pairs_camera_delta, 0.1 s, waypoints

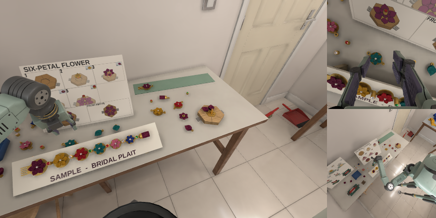R -390 73 578, -21 46 86, 80 -43 43, 49. Base. Camera 568, 0 -71 -70

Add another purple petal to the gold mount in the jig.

position x=+0 y=+0 z=-1 rotation rx=+0.0 ry=-0.1 rz=+0.1 | base forward=-8 left=+41 turn_left=+8.0
